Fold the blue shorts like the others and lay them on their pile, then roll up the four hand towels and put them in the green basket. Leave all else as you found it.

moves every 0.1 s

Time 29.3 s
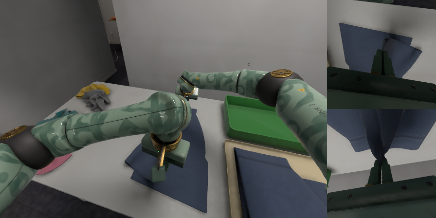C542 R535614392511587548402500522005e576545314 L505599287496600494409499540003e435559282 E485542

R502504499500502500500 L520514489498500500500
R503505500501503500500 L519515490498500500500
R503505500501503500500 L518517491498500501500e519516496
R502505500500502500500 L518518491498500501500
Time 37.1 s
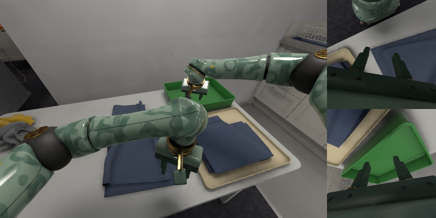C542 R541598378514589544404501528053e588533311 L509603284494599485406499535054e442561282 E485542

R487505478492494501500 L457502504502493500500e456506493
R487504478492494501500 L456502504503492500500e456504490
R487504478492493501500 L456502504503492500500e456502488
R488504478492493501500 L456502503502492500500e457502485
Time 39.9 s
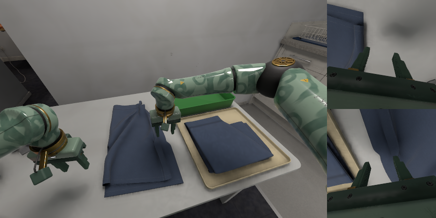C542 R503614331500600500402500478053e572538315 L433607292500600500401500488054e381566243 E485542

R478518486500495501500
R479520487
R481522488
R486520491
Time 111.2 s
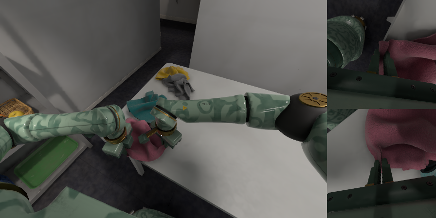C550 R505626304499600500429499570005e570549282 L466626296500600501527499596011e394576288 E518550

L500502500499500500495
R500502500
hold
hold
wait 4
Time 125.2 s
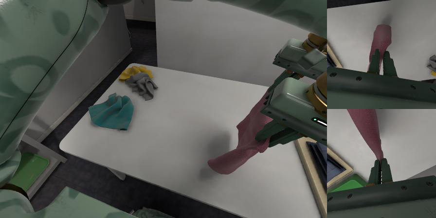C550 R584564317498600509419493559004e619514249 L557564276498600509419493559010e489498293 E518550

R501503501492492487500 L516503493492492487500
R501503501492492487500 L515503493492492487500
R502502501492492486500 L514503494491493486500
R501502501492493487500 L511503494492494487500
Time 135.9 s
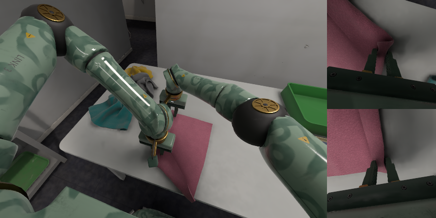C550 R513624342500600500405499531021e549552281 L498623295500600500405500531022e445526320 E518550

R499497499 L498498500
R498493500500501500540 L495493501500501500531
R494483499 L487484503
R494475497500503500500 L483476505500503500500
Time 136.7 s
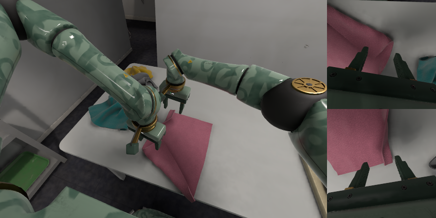C550 R514607337500600500411500546061e560542283 L490609297500600500414500551061e432516316 E518550

R516482482499513500500 L494485502500516500500
R517488482499513500500 L494489502500515500500
R517492481500513500500 L493492502500513501500
R516494480500513500500 L493493502500512501500
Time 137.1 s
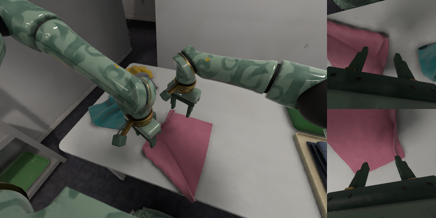C550 R521602329500600501422499562061e574538282 L487604298500600500427500569061e427513315 E518550

R517495480499513500500 L494494502500512500500
R518496480499513500497 L493494502500512500497
R519496480499513500500 L493494502500512500500
R520496479499513500500 L493495502500511500500
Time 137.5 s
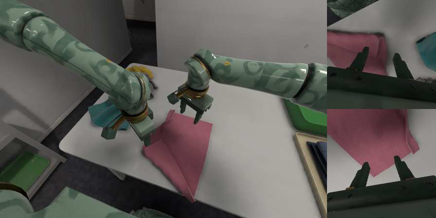C550 R529600320500600500435499576058e586537278 L484602299500600500441500581058e422513313 E518550

R521497479500514500500 L493495502501511501500
R522497478500514500500 L493495503501512501500
R523497477499513500500 L494495503500512500500
R524497476499513500500 L493496502500512500500
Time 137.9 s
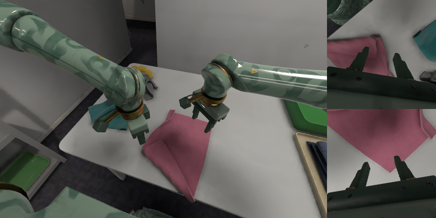C550 R539599311499600501452499588058e598537273 L481600300500600500456500590058e417514312 E518550

R524498476499513500500 L493497502500512500500
R525498475499513500500 L494497502500511500500
R526498474499513500500e528505478 L493497502500511501500
R527498474500513500497 L493497502501512501500
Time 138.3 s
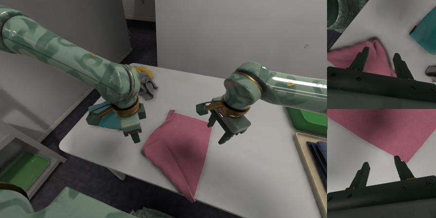C550 R550599300499600501470499595057e610538264 L478599302500600500472500596058e413515310 E518550

R528499473500513499500 L494498502500512500500
R529499472499513499500 L493498503500512500497
R530499472499513500500 L493498503500512500500
R529499473499512500500 L494499502500511500500
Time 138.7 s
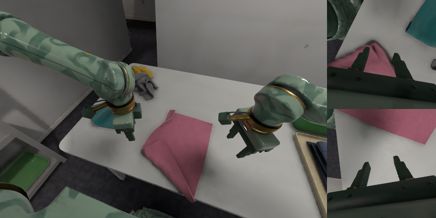C550 R562598289499600501489499599055e622538251 L476598303500600500490500600055e409516309 E518550

R523500479499509500500 L496499502500508500500
R515500486499506499500 L497500501501505500500
R507500493 L498500501
R502500498500501500500 L499500500500501501500
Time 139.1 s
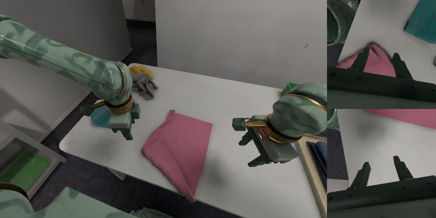C550 R568598284500600500497500600055e628538243 L474598304500600501497499600055e407517308 E518550

hold
L500499499500500500500
R500499500 L501499501
R500499503500501500500 L506500505500501500500
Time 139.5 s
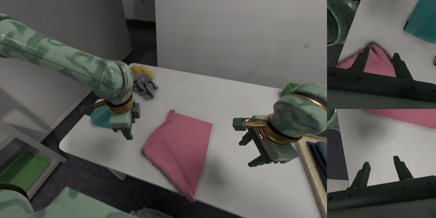C550 R568598284499600501497499600055e628539243 L475598304500600500497500600055e407517308 E518550

R501500507500503500497 L512500509500503500500
R502501512500505500500 L518500514500505500500
R501501514500506499500 L521501517500505500497
R500502515500506499500 L522502518500505500500
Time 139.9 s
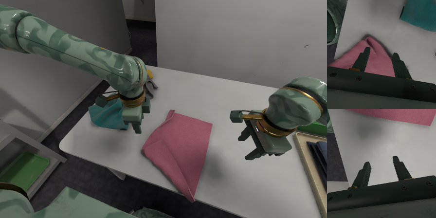C550 R568599289500600500505500600052e626539245 L483599310499600500504500600052e414517312 E518550

R500503515500506500500 L521502517500506499500
R500503515500506500500 L521502517500506499500
R499503515500506500497 L520503517501506499500
R498504515501506500500 L520504516501506499500
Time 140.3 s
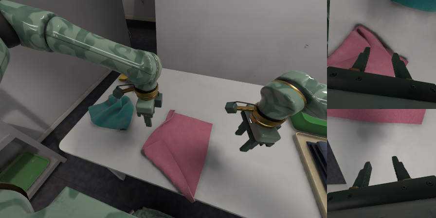C550 R568600296500600499514501599049e624540249 L492600318500600500513500599052e423519315 E518550

R498505515501505500500 L519504515500506500497
R498505515500505500500 L518504515500506500500
R498505515500506500500 L517505515501506499500
R497506515500506499500 L516506514501505499500
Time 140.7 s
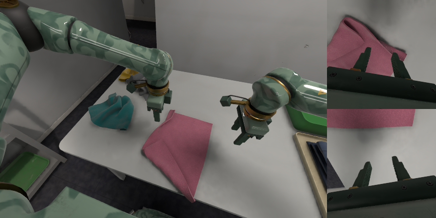C550 R567603302500600499522501598049e621542253 L500603324500600500522500598049e431522318 E518550

R496506514501506499497 L516506513500505500497
R496507514501506500500 L516507513500506500500
R497507514500506500497 L515507513501506500500
R496507515500506500500 L514507512501506499500
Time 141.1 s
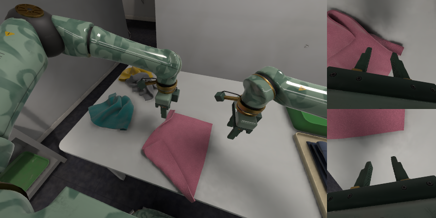C550 R566606309500600499531501595044e617544258 L506606330500600500530500595046e438526319 E518550

R496507515500505500500 L514507512500505499500
R496508514501504500500 L514509511500504500500
R495509515501503500500 L514511511501503500500
R495511516 L513514511
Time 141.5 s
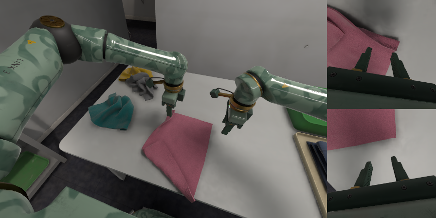C550 R564610316500600499536501593044e612546262 L513610335500600500536500593046e445531320 E518550

R494513517 L513518511
R493515516 L512521510
R493516514 L509522509
R492515511 L505523506
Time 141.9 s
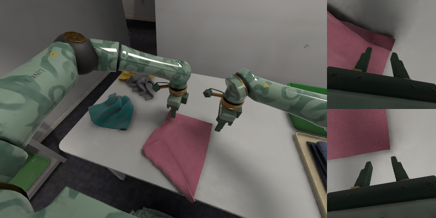C550 R561617322500600499536501593044e606550266 L517620339500600500536500593046e451538320 E518550

R491515508 L501522503
R489513506 L495516504
R486512505 L489509505500500500497e493502500
R482509506 L482504506500500500508
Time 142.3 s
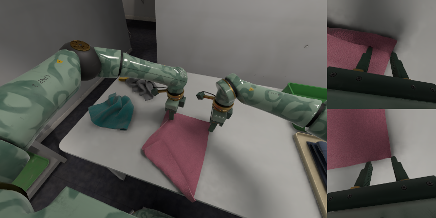C550 R556623325500600499536501593044e600554269 L514626341500600500536500593043e451543320 E518550

R480507507 L479500507
R481504506 L480500506
R486502504 L486500505
R493500502 L493499502
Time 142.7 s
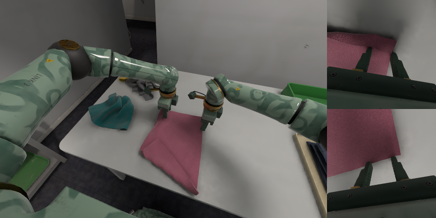C550 R549624328500600499536501593044e594555273 L507626344500600500536500593044e445542320 E518550

hold
hold
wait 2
R498499503500499500500
R495499506500498499500
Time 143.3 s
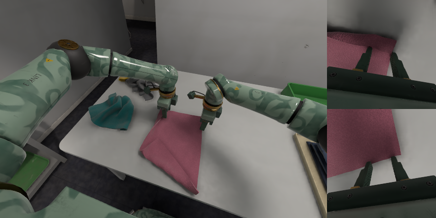C550 R549624329500600500536500593044e593555273 L507626344500600500536500593044e445542321 E518550

R493500509500496499500
R492500510500495500500
R492499509501494500500
R494499507501495500500
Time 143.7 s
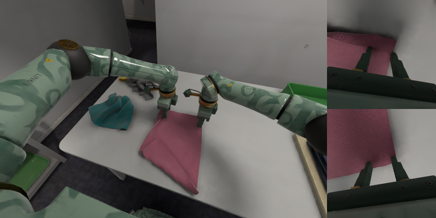C550 R545624333501600500529500596044e587555276 L507626344500600500536500593044e445542320 E518550

R496501504501497500500
R498503501
R499502500500499500500
hold
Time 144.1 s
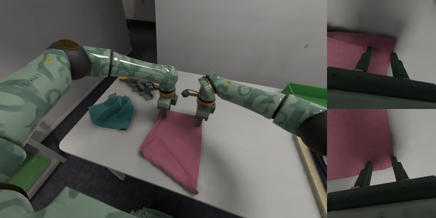C550 R544625334501600500526500597044e585555276 L507626344500600500536500593044e445542321 E518550

R499499499500500500497
hold
hold
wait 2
R500500500
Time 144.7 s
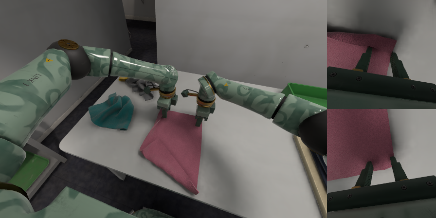C550 R544625334501600500526500597041e585555276 L507626344500600500536500593044e445542321 E518550

R500501500500500500503
R500502499
R500502499500500500497
R500502499
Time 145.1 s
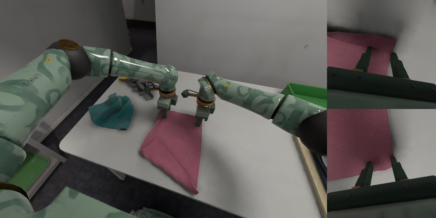C550 R544626334500600500526500597041e585556276 L507626344500600500536500593044e445542321 E518550

R500502499
hold
hold
hold
R500502499500500500503
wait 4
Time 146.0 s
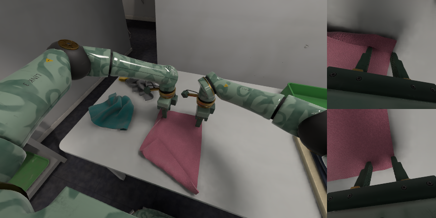C550 R544626334500600500526500597044e585556276 L507626344500600500536500593044e445542321 E518550

L498500500500499500500
L495500500500498500500
L492500500500496500500
L491500500500495500500
